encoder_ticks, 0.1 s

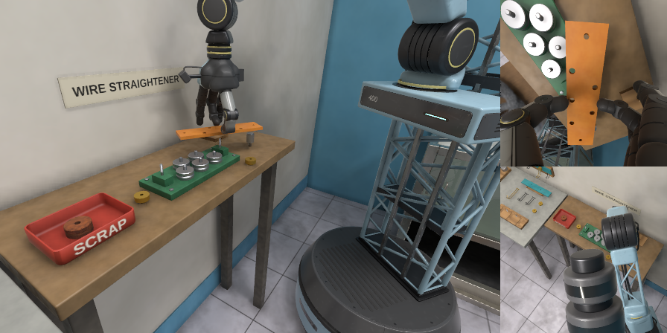R joints -5 31 -19 116 16 36 58, 626 -107 81, -1 -1 -100, 13 -99 0, 46, tips 0 -37 159, 30 95 176, 0 32 161, -30 96 176. Torso joints 483. Camera 785 585 307, -31 -85 -43, -95 32 4
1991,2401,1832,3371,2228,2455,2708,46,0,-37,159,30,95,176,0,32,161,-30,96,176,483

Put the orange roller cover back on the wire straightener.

1982,2417,1876,3319,2198,2476,2632,31,0,-22,152,30,95,176,0,9,151,-30,95,177,483
